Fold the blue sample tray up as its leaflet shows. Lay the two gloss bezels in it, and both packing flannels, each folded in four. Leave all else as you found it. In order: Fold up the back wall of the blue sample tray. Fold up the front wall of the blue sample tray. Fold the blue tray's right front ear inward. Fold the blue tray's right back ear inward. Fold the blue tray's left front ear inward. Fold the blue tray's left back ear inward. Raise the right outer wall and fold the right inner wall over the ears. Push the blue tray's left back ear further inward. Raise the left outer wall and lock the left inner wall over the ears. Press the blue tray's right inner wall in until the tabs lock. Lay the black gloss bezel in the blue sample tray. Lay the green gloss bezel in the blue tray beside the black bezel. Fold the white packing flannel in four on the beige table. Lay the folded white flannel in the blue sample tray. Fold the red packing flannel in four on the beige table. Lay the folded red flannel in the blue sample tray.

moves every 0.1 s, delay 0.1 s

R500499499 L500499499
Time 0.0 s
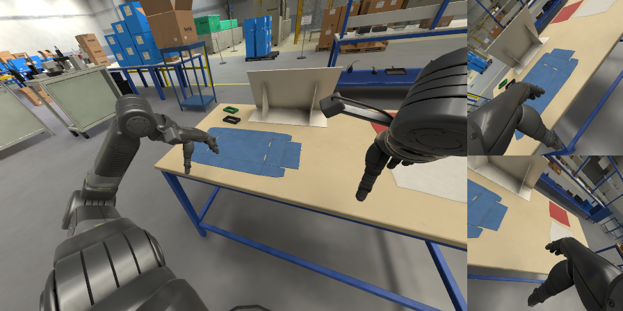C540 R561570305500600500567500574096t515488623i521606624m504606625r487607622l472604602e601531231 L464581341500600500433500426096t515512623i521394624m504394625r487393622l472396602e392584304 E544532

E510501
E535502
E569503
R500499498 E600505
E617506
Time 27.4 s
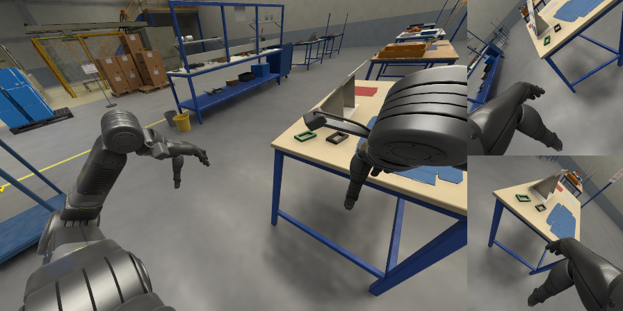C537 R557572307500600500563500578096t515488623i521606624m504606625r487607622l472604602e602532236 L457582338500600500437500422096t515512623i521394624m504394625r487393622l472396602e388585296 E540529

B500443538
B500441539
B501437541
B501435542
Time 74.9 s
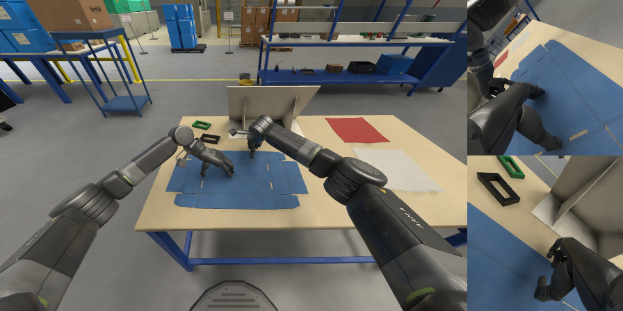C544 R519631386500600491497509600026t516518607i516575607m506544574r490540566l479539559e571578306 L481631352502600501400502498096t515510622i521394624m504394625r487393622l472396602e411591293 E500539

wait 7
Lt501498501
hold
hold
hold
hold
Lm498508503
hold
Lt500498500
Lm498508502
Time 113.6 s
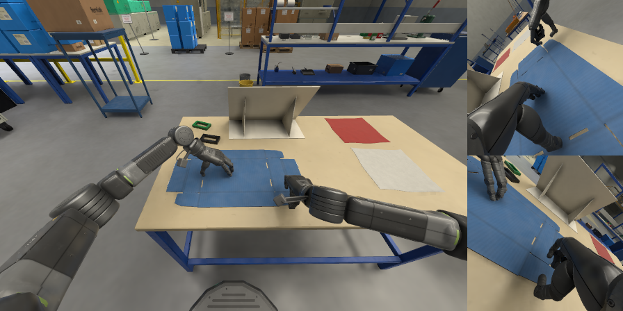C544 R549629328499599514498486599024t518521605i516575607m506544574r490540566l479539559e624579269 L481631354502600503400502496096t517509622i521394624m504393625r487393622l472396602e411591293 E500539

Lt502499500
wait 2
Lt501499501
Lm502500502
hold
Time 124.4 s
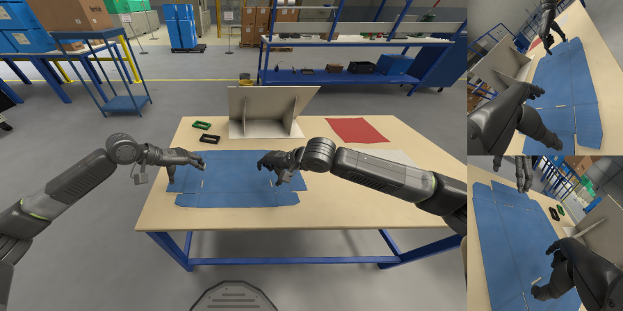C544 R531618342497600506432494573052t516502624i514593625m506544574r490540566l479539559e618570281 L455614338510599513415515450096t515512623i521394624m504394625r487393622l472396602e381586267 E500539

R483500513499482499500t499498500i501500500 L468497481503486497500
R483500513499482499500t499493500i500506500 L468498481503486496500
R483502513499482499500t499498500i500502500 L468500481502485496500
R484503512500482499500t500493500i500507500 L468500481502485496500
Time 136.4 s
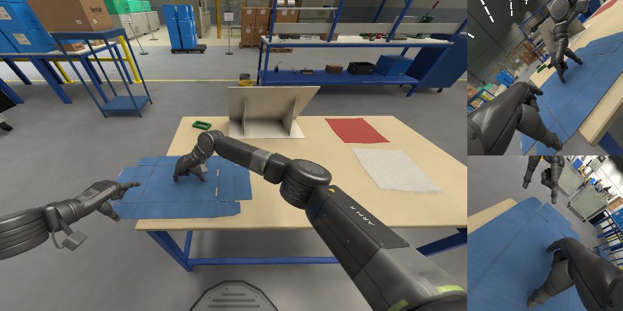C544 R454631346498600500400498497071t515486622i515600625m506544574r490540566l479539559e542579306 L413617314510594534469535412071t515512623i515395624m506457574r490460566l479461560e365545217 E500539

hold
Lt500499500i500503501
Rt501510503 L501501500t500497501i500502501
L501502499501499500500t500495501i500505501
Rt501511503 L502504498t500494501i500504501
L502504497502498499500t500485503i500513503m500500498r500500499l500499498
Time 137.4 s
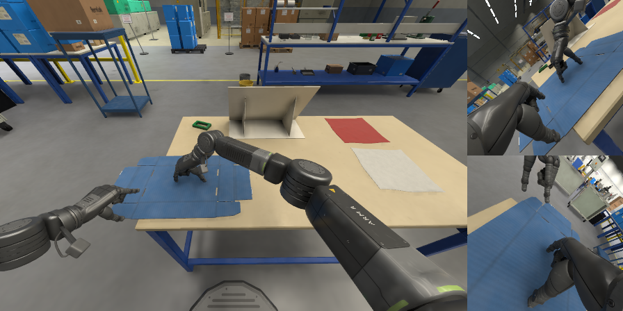C544 R454631346498600501400498497071t515486623i515600625m506544574r490540566l479539559e543579306 L413619312510592537472538412054t516501625i515407627m506456574r490460566l478461559e365549214 E500539

L503507498502498499500t500496497
L503507498502499499500t500494492i500506490
L502507499502498499500t500489484i500511482
Rt500513504 L501507499502498499500t501486493i500510495m500500499r500500499
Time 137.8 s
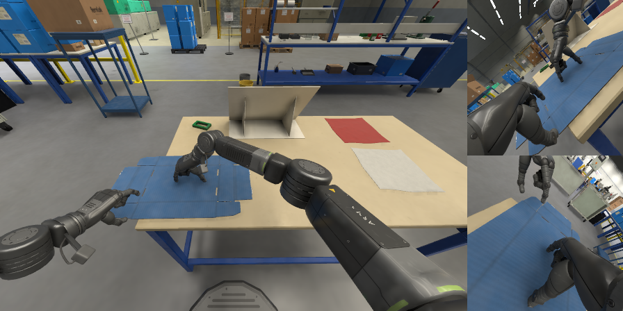C544 R454631346498600501400498497070t515487623i515601625m506544574r490540566l479539559e543579306 L414622311511591540474541413044t516493621i515413623m506456574r490460566l478461559e365552213 E500539

L502507500502498499500t499501499i500498499m501500500
L502507500t500499495i501501494m500500501
L502508501502498499500t499502494i500501492m500500501
L501508501502498499500t500498495i500503495
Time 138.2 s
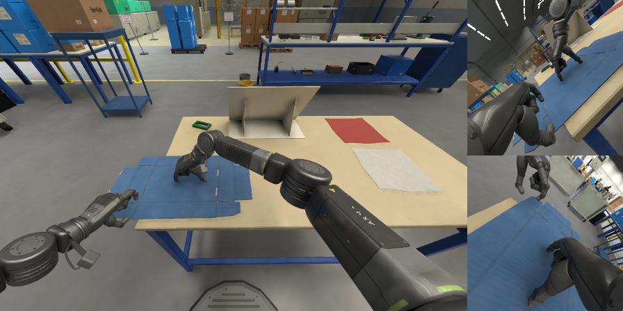C544 R454631346498600501400498497070t515487623i515601625m506544574r490540566l479539559e543579306 L415625310511590543477544413032t516486612i516420613m507456574r490460566l478461559e365554213 E500539

L501507501502498499500t500497498i500503499
L501505502t500492499i501507498m500500498l501499499
Lt500500499i500501499m500500499l501500500
Lt501501500i500499500r500500501l500500501
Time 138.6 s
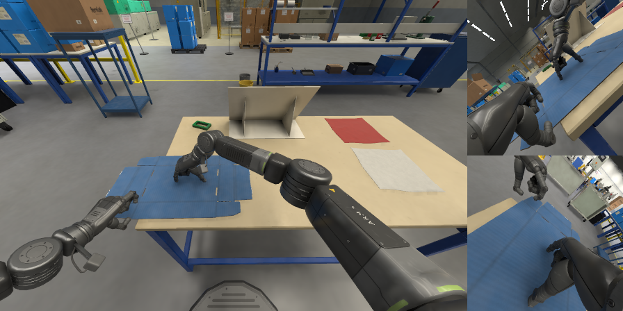C544 R454631346498600501400498497070t515487623i515601625m506544574r490540566l479539559e543579306 L415627310511588545479547414025t516481607i516425607m506456574r490460566l479461559e364556214 E500539

Rt501513504 Li500498501m500500501l500500501
Ri503491503
hold
hold
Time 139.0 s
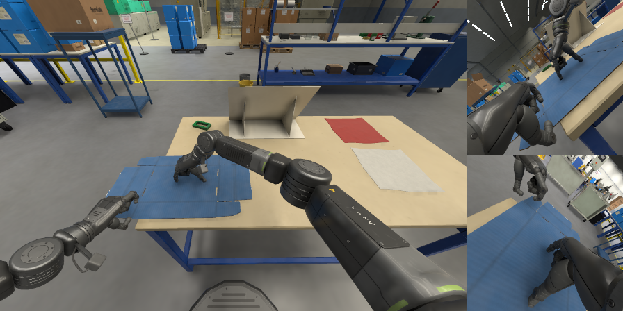C544 R454631346498600501400498497069t515488623i515601625m506544574r490540566l479539559e543579306 L415627310511588545479547414026t517482607i516424608m506456574r490460566l479461560e364556214 E500539

hold
Ri502491502
Rt500512503
L501501502
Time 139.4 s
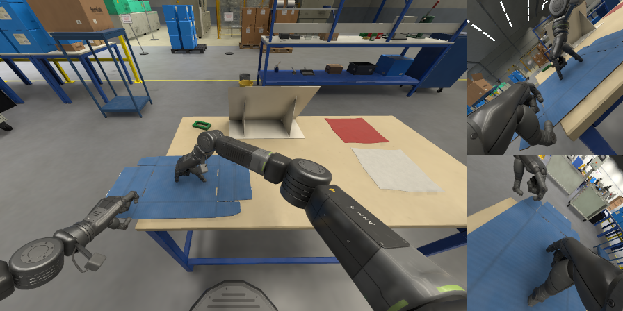C544 R454631346498600501400498498069t516488623i516601625m506544574r490540566l479539559e543579306 L415627310511588545479547414026t517482607i517424608m506456574r490460567l479461560e364556214 E500539

L501501503
Ri501491502
hold
L500500502
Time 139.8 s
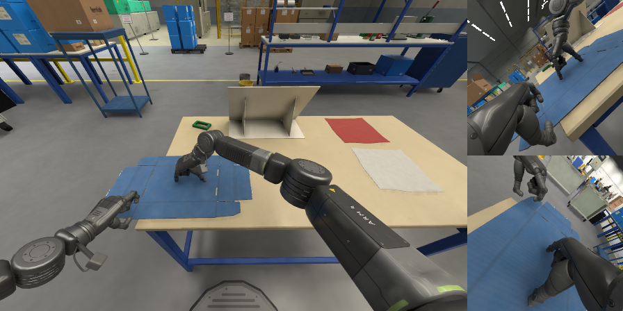C544 R454631346498600501400498497070t515488623i515601625m506544574r490540566l479539559e543579306 L415628311511588545479547414026t517482607i517424608m506456574r490460567l479461560e364556215 E500539

hold
Rt500513503
hold
hold
R502514499
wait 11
Rt499512503
Rt499511503i501491502
hold
Rt499510502
Rt500510502
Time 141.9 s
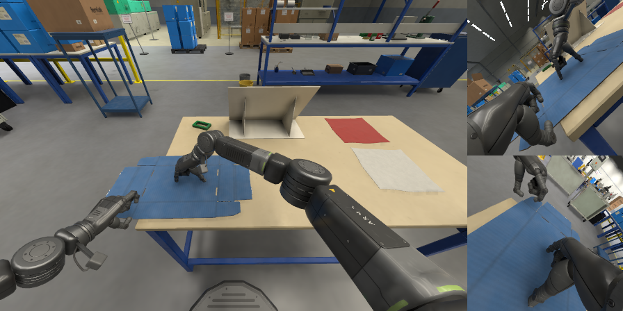C544 R454631346498600501400498497070t515487623i515600625m506544574r490540566l479539559e542579306 L415628311511588545479547414026t517482607i517424608m506456574r490460567l479461560e364556215 E500539

Ri502491502
hold
Rt500509502
Rt500508502
Rt500507501
hold
Rt500506501
L501506500
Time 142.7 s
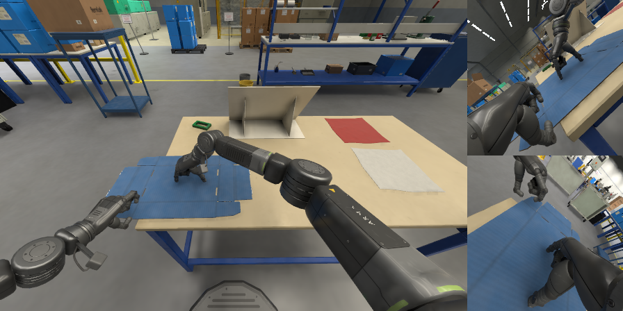C544 R454631346498600501400498497070t515487622i515601625m506544574r490540566l479539559e542579306 L415628311511588545479547414026t517482607i517424608m506456574r490460567l479461560e364556215 E500539

L501512499
L501518500
L501518501
L502516503
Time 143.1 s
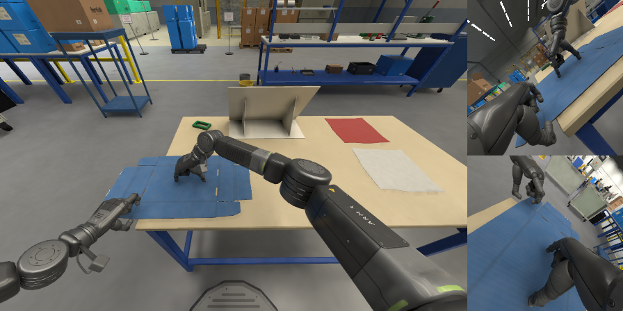C544 R454631346498600501400498497069t515487622i515600625m506544574r490540566l479539559e542579306 L415632310511588545479547414026t517482607i517424608m506456574r490460567l479461560e364557217 E500539

L501511506
L501506509500500500500
L500502511
L500500512
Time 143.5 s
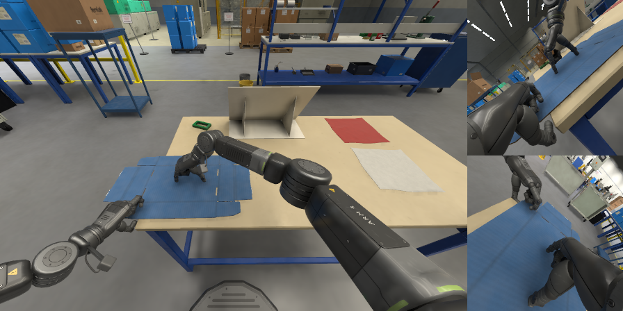C544 R454631346498600501400498497069t515487622i515600625m506544574r490540566l479539559e542579306 L416636312511588545479547414026t517482607i517424608m506456574r490460567l479461560e363558223 E500539

L500500513
L501498510
L501495505
L501492501
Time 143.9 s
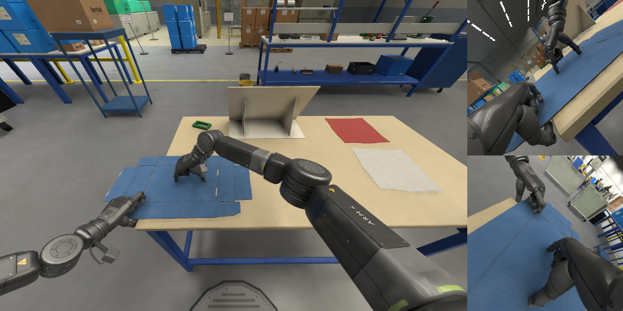C544 R454631346498600501400498497069t515487622i515600625m506544574r490540566l479539559e542579306 L415636316511588545479547414026t517482607i517424608m506456574r490460567l479461560e363559226 E500539

L500491500
L500489501
L501487502e499496494
L501486503t499498499e499496494
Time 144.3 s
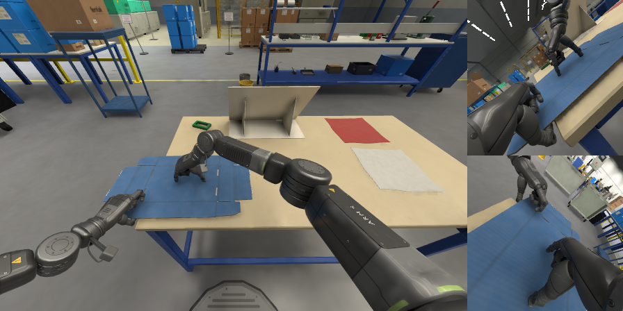C544 R454631346498600501400498497069t515487622i515600625m506544574r490540566l479539559e542579306 L415633316511588545479547414027t517483607i517424608m506456574r490460567l479461560e363558224 E500539

L501486503t499498498e499496495
L501489503500500500500t499497497
Lt499496497
L500497501
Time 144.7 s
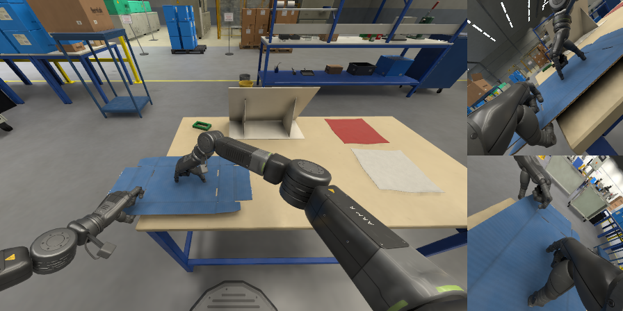C544 R454632346498600500400498497069t515487622i516600625m506544574r490540566l479539559e542580306 L416630317511588546480547414028t517484608i517424608m506456574r490460567l479461560e364558223 E500539

Lt500496497
Lt501496497
Lt500496496
hold
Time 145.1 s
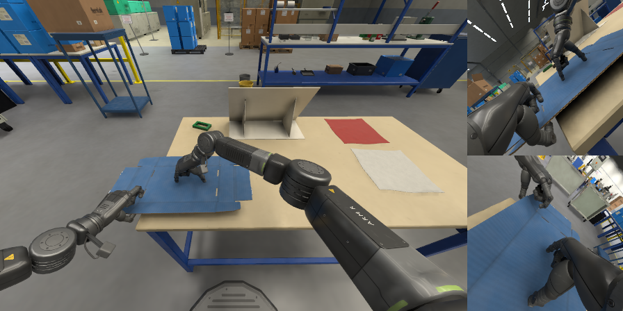C544 R454632346498600500400498497069t515487622i516600625m506544574r490540566l479539559e542580306 L416630317511588546480548415027t517482607i517424608m506456574r490460567l479461560e364558223 E500539

hold
hold
Ri501491502
Rt499505501 Lt500499497
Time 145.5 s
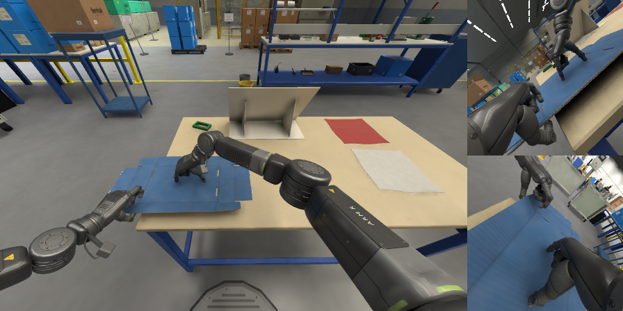C544 R454632346498600500400498497069t515487622i515600625m506544574r490540566l479539559e542580306 L416630317511588546480548415025t517480606i517424608m506456574r490460567l479461560e364558223 E500539

R503515499
R503517499 Lt499499497
R503518499 Lt499500497
hold
R504519499
hold
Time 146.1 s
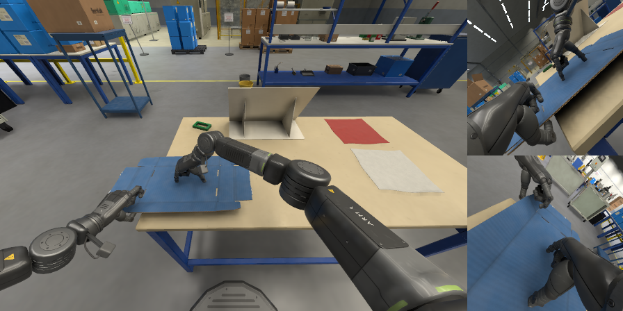C544 R454632346498600501400498497070t515487622i515599625m506544574r490540566l479539559e542580306 L416630317511588546479548415025t517480606i517424608m506456574r490460567l479461560e364558223 E500539

Lt499501498
hold
Lt500501498
hold
Ri502492502
L500496503498499500500
L500492505496499501500t501501499
L500489507495500501500
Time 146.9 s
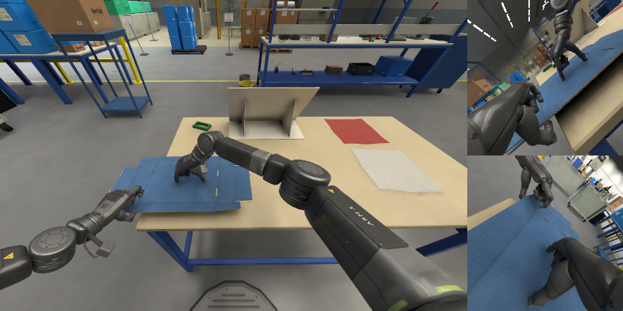C544 R454632346498600501400498497069t515487622i515599625m506544574r490540566l479539559e542580306 L415629318511588546480547414026t518481606i517424608m506456574r490460567l479461560e363558223 E500539

L500489508495500501500
L500489510496500501500
L501490511496500501500
Ri502493502 L501491512496500501500t499499497
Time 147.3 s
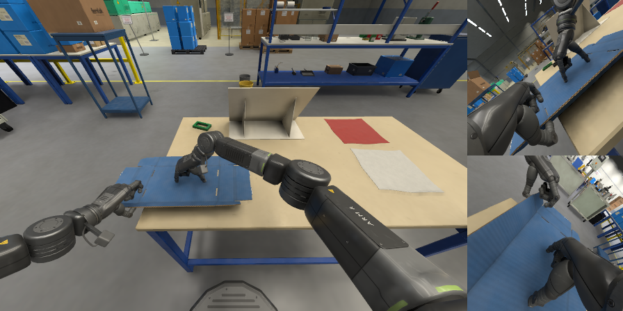C544 R454632346498600501400498497069t515487622i515599625m506544574r490540566l479539559e542580306 L415625320510591541480542412027t519483607i517424608m506456574r490460567l479461560e363557223 E500539

L501493512496500501500
L500494513496500501500
Rt500505500i502494501 L500495513496500501500
Ri502495501 L500496511496500501500t499499498
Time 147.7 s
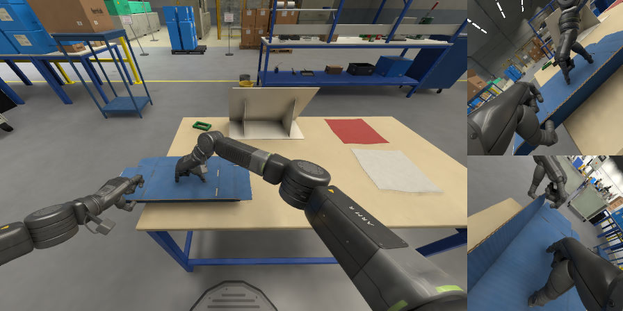C544 R454632346498600501400498497069t515487622i515599626m506544574r490540566l479539559e542580307 L415623324509592537479538410027t519483606i517424608m506456574r490460567l479461560e363557226 E500539

Ri503495501
Rt501506501i503495501 Lt499498497
R503519499 Lt498498497
Rt500506502
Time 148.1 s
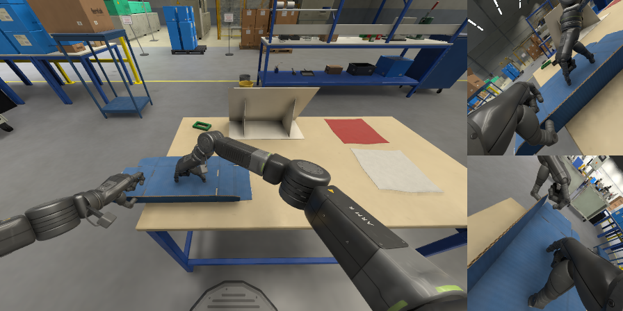C544 R454632346498600501400498497070t515487621i515601625m506544574r490540566l479539559e542580307 L415622326509593535479536409026t519482606i517424608m506456574r490460567l479461560e363557228 E500539

Ri502493502
Ri502492502
Lt498499498
Rt500506501i502492502
L500501503
hold
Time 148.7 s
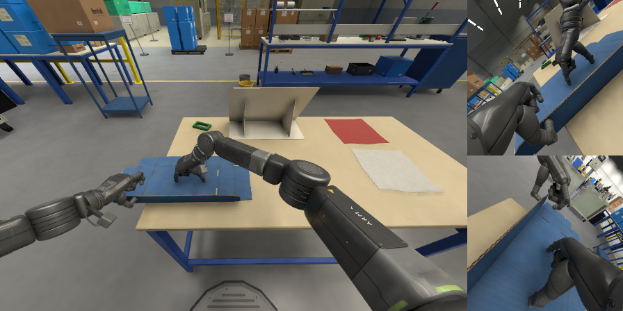C544 R453632346498600501400498497070t515487622i515600625m506544574r490540566l479539559e542580307 L415622326509593535479536409026t519481606i517424608m506456574r490460567l479461560e363557228 E500539

L500501507499500501500t498500498
L500501512498500501500
Ri503491502 L500501516497500502500t498500498
L500501517497500501500
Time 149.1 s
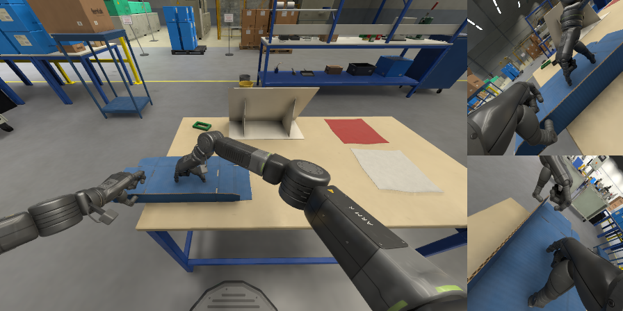C544 R453632347498600501400498497070t515487622i515600625m506544574r490540566l479539559e542580307 L415622328508594534478535409026t519481606i517424608m506456574r490460567l479461560e363557230 E500539

Rt501505501 L499502517497500501500
L499502516496500501500
L499504515496500501500
L499505515496500501500t498500499
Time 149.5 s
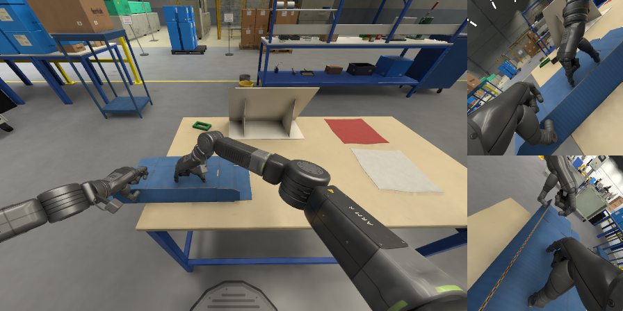C544 R453632346498600501400498497070t515487622i516600625m506544574r490540566l479539559e542580307 L415622332507595530478530407026t518481606i517424608m506456574r490460567l479461560e363558235 E500539

Rt500506501 L499505512
L500503508
hold
Ri502491502
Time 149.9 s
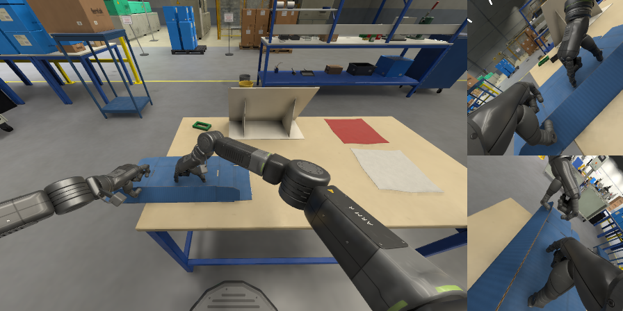C544 R453632346498600501400498497070t515487622i516600625m506544574r490540566l479539559e542580306 L415623335507596527478528407026t518481606i517424608m506456574r490460567l479461560e364559238 E500539

hold
Lt499500499
hold
Lt500500499
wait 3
L499502496499499501500
L499501488
L499501482t500501499
Rt501506501 L499504480
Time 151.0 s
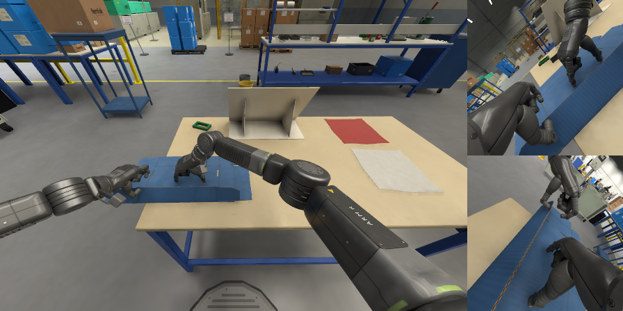C544 R453632346498600501400498497070t515487622i515600625m506544574r490540566l479539559e542580306 L415622333506596527478528407025t518481606i517424608m506456574r490460567l479461560e364559237 E500539

L500506481499500500500
L500508483
L500506490t500501500
L500503496
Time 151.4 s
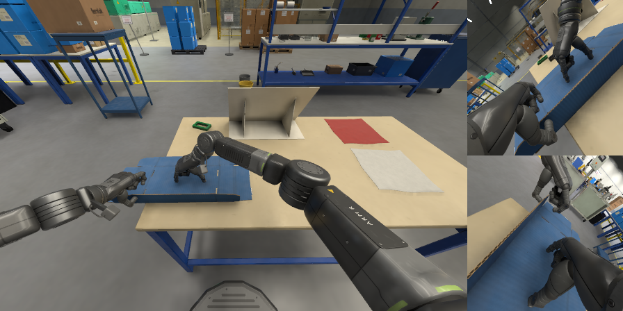C544 R453632346498600501400498497070t515487622i515600625m506544574r490540566l479539559e542580306 L415623326506596527478527406026t518481606i517424608m506456574r490460567l479461560e363558230 E500539

hold
Lt500501500
hold
hold
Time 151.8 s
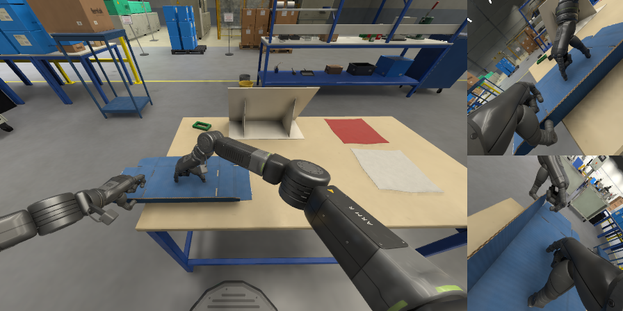C544 R453632346498600501400498497070t515487622i515600625m506544574r490540566l479539559e542580306 L415624324506596527478527406026t518482606i517424608m506456574r490460567l479461560e363557229 E500539

hold
L500501503t500500499
Ri502491502
hold
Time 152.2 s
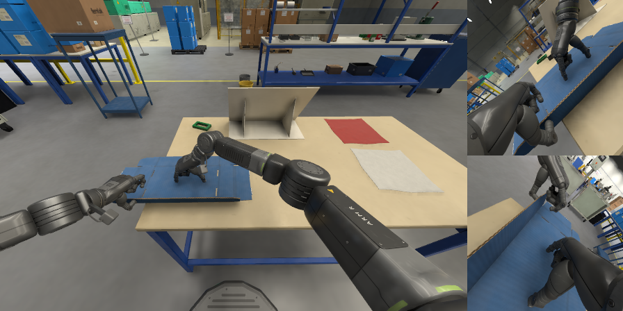C544 R453632346498600501400498497070t515487622i515600625m506544574r490540566l479539559e542580306 L415624324506596527478527406027t519482606i517424608m506456574r490460567l479461560e363557229 E500539

hold
Rt502506501
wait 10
Lt499500500
hold
hold
hold
Rt502506501
hold
Lt500499500
Rt503506501 Lt500499499
hold
Lt499499500
Lt499500500
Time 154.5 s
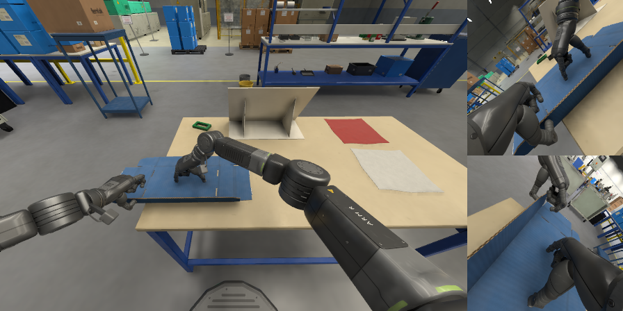C544 R453632346498600501400498497070t516487622i515600625m506544574r490540566l479539559e542580306 L415624324506596527478527406026t519481606i517424608m506456574r490460567l479461560e363557229 E500539

hold
Lt499500500
Ri501491502 Lt498499500
L501498506
L502495512
L502495519500501500500
L502496522
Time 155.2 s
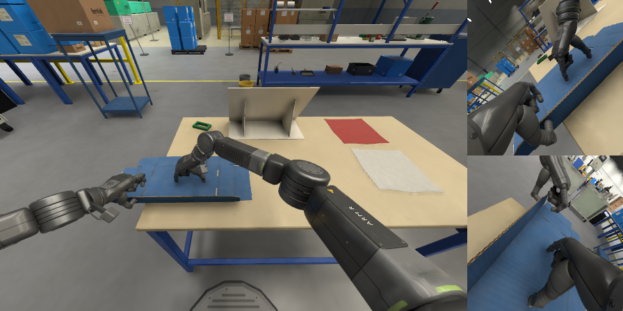C544 R453632346498600501400498497070t515487622i515600625m506544574r490540566l479539559e541580306 L415624326506596526478527406026t517482607i517424608m506456574r490460567l479461560e363558231 E500539

Ri502491502 L501500522t499499499
L501502522
L501503517
Lt500498499
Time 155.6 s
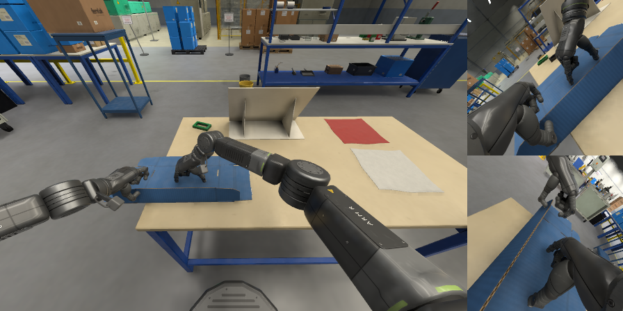C544 R454632346498600501400498497070t515487622i515600625m506544574r490540566l479539559e542580306 L415623333506596526477527406027t518482607i517424608m506456574r490460567l479461560e364559237 E500539

L500501505
Lt500498499
hold
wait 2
L501502504
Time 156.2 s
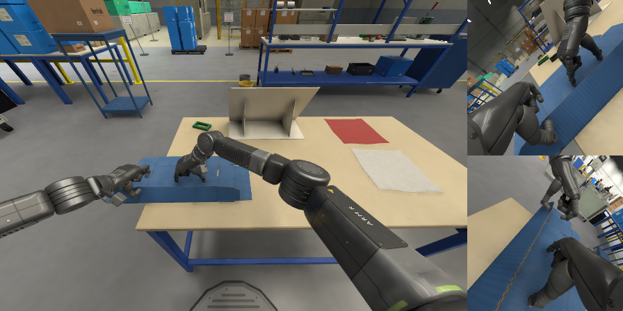C544 R453632346498600501400498497070t515487622i515600625m506544574r490540566l479539559e541580307 L415623335506596527477527407026t518482606i517424608m506456574r490460567l479461560e364559239 E500539

L500502506
L499503508500499499500
L499504508
L500506508
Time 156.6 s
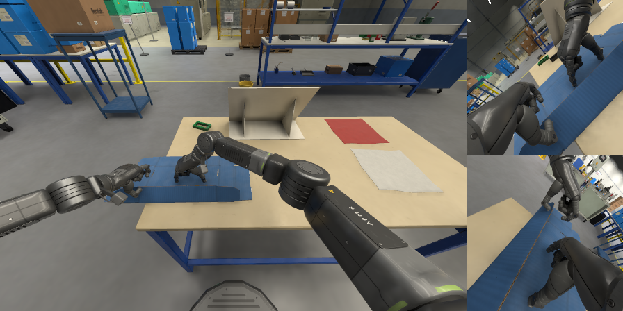C544 R453632346498600501400498497070t515487622i515600625m506544574r490540566l479539559e541580307 L415623336506596527478527406026t518481606i517424608m506456574r490460567l479461560e364560239 E500539

L500506507
L500506507
L500506507
L500508508
